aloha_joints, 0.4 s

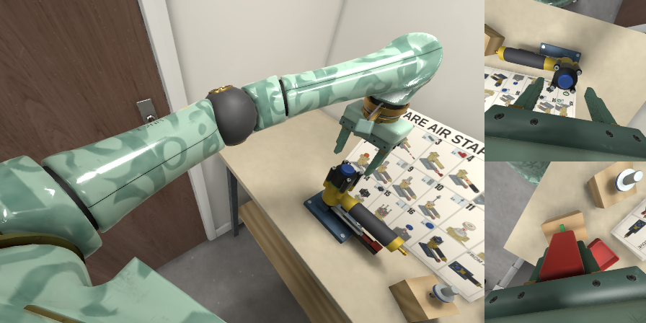R joints 98 91 -102 132 -127 100 -101, 312 -383 161, -1 0 -100, 93 38 -1, 42. L joints 87 -4 -67 58 118 -132 77, 541 -26 230, 0 0 -100, 48 88 0, 72. Torso joints 354. Base. Camera 129 39 571, 60 33 -73, 49 -87 0
[1.520, -0.062, -1.174, 1.013, 2.056, -2.298, 1.339, 0.66, 1.712, 1.582, -1.778, 2.311, -2.217, 1.744, -1.761, 0.38, 0.354, 0.000, 0.000, 0.000]

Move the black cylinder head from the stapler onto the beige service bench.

[1.473, -0.065, -1.174, 1.005, 1.983, -2.250, 1.293, 0.66, 1.705, 1.582, -1.786, 2.308, -2.222, 1.725, -1.754, 0.29, 0.354, 0.000, 0.000, 0.000]
